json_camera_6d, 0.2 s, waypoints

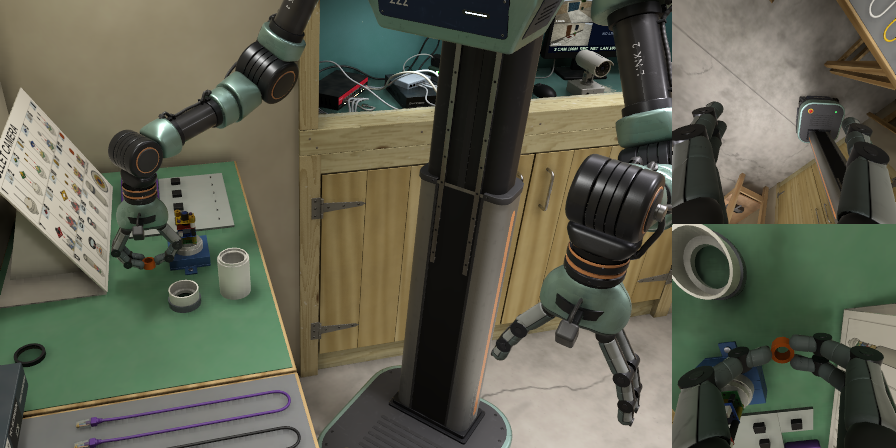R -360 77 1267, -6 85 52, -98 6 -20, 17, tips 0 -21 129, 12 13 131, -12 13 131. L 258 173 750, -2 85 53, -82 -33 48, 126, tips 0 75 145, 12 -74 147, -12 -74 147. Base. Camera 1627, 3 -85 -53
{"right": {"position": [-0.360, 0.077, 1.267], "rotation": [0.202, 0.523, -0.828, -0.978, 0.058, -0.202], "gripper": 0.017, "thumb": [0.000, -0.021, 0.129], "index": [0.012, 0.013, 0.131], "middle": [-0.012, 0.013, 0.131]}, "left": {"position": [0.258, 0.173, 0.750], "rotation": [-0.579, 0.423, -0.697, -0.815, -0.326, 0.479], "gripper": 0.126, "thumb": [0.000, 0.075, 0.145], "index": [0.012, -0.074, 0.147], "middle": [-0.012, -0.074, 0.147]}, "base": [0.000, 0.000, 0.000]}

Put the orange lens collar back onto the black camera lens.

{"right": {"position": [-0.355, 0.035, 1.248], "rotation": [0.261, 0.517, -0.815, -0.964, 0.091, -0.251], "gripper": 0.002, "thumb": [0.000, -0.019, 0.129], "index": [0.012, 0.012, 0.129], "middle": [-0.012, 0.011, 0.130]}, "left": {"position": [0.258, 0.173, 0.750], "rotation": [-0.579, 0.422, -0.698, -0.815, -0.326, 0.479], "gripper": 0.126, "thumb": [0.000, 0.075, 0.145], "index": [0.012, -0.074, 0.147], "middle": [-0.012, -0.074, 0.147]}, "base": [0.000, 0.000, 0.000]}
